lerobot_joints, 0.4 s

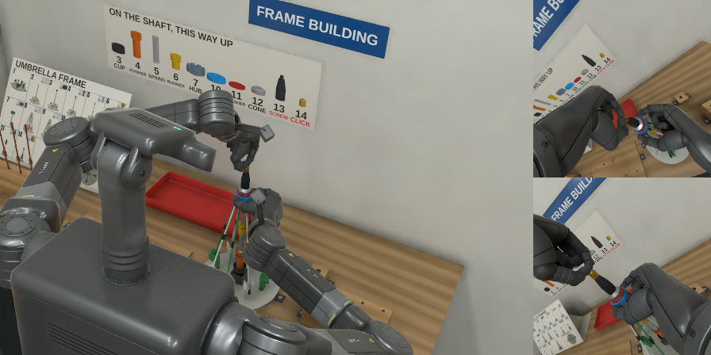R joints 54 24 -70 106 -8 -51 146, 546 72 281, 41 88 -26, 91 -42 0, 22, tips 14 22 124, 15 72 126, 6 46 63, -10 43 56, -22 42 51. L joints 88 27 -69 98 53 -93 63, 549 80 355, 2 -1 -100, -100 0 -2, 0, tips 17 -40 105, 20 -50 106, 7 -45 63, -10 -43 56, -22 -42 51. Torso joints 281. Base. Camera -572 -457 1247, 74 32 -59, 44 -90 6
{"right_j1.pos": 53.8, "right_j2.pos": 23.9, "right_j3.pos": -70.2, "right_j4.pos": 106.3, "right_j5.pos": -8.4, "right_j6.pos": -50.8, "right_j7.pos": 146.2, "right_grip.pos": 23, "right_thumb_x.pos": 14.5, "right_thumb_y.pos": 21.8, "right_thumb_z.pos": 124.2, "right_index_x.pos": 15.0, "right_index_y.pos": 72.4, "right_index_z.pos": 125.5, "right_middle_x.pos": 6.4, "right_middle_y.pos": 45.5, "right_middle_z.pos": 62.6, "right_ring_x.pos": -9.9, "right_ring_y.pos": 42.7, "right_ring_z.pos": 56.0, "right_little_x.pos": -21.9, "right_little_y.pos": 42.0, "right_little_z.pos": 50.6, "left_j1.pos": 88.5, "left_j2.pos": 27.0, "left_j3.pos": -68.6, "left_j4.pos": 97.6, "left_j5.pos": 53.2, "left_j6.pos": -93.5, "left_j7.pos": 62.5, "left_grip.pos": 0, "left_thumb_x.pos": 17.2, "left_thumb_y.pos": -40.4, "left_thumb_z.pos": 104.5, "left_index_x.pos": 19.6, "left_index_y.pos": -50.4, "left_index_z.pos": 105.7, "left_middle_x.pos": 6.6, "left_middle_y.pos": -45.1, "left_middle_z.pos": 63.0, "left_ring_x.pos": -10.1, "left_ring_y.pos": -42.6, "left_ring_z.pos": 56.3, "left_little_x.pos": -22.1, "left_little_y.pos": -42.1, "left_little_z.pos": 51.4, "t1.pos": 281.4, "forward.pos": 0.0, "left.pos": 0.0, "turn_left.pos": 0.0}

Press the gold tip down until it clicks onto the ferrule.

{"right_j1.pos": 53.9, "right_j2.pos": 23.9, "right_j3.pos": -70.1, "right_j4.pos": 106.3, "right_j5.pos": -8.4, "right_j6.pos": -50.7, "right_j7.pos": 146.2, "right_grip.pos": 7, "right_thumb_x.pos": 15.2, "right_thumb_y.pos": 33.3, "right_thumb_z.pos": 122.0, "right_index_x.pos": 16.4, "right_index_y.pos": 59.8, "right_index_z.pos": 123.0, "right_middle_x.pos": 6.4, "right_middle_y.pos": 45.5, "right_middle_z.pos": 62.5, "right_ring_x.pos": -10.0, "right_ring_y.pos": 42.6, "right_ring_z.pos": 56.0, "right_little_x.pos": -21.5, "right_little_y.pos": 42.1, "right_little_z.pos": 50.5, "left_j1.pos": 88.7, "left_j2.pos": 26.6, "left_j3.pos": -68.4, "left_j4.pos": 97.1, "left_j5.pos": 53.8, "left_j6.pos": -94.4, "left_j7.pos": 62.0, "left_grip.pos": 0, "left_thumb_x.pos": 21.3, "left_thumb_y.pos": -62.7, "left_thumb_z.pos": 89.8, "left_index_x.pos": 24.5, "left_index_y.pos": -30.3, "left_index_z.pos": 91.0, "left_middle_x.pos": 6.6, "left_middle_y.pos": -44.6, "left_middle_z.pos": 63.3, "left_ring_x.pos": -10.2, "left_ring_y.pos": -42.8, "left_ring_z.pos": 56.0, "left_little_x.pos": -22.1, "left_little_y.pos": -42.1, "left_little_z.pos": 50.4, "t1.pos": 280.8, "forward.pos": 0.0, "left.pos": 0.0, "turn_left.pos": 0.0}
